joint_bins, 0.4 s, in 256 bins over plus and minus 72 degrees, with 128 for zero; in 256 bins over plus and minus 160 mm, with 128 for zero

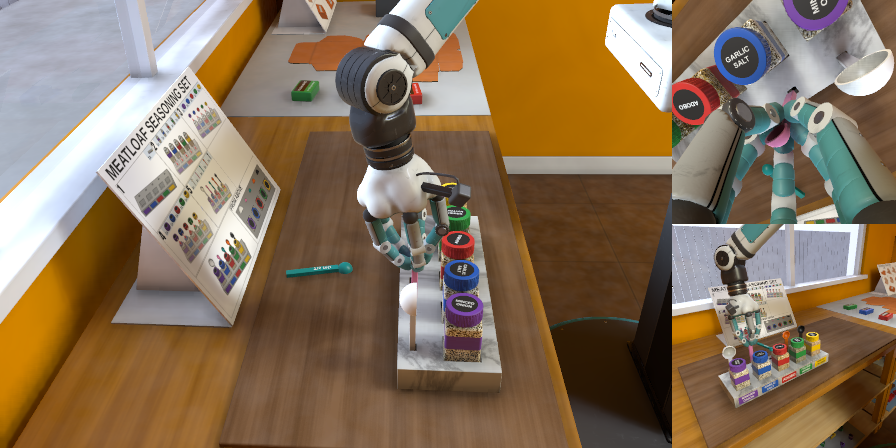R joints -40 57 70 7 63 39, 525 422 145, -20 -2 -98, 98 -5 -20, 7, tips 0 -12 147, 12 -5 149, 6 9 148, -7 9 149, -12 -4 149. Torso joints 756. Base. Camera 545 1164 660, 9 -84 -53, -100 -8 -4

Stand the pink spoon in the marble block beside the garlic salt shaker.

128 129 128 128 127 128 0 128 128 128 128 128 128 128 128 128 128 128 128 128 128 128 128 128 128 128
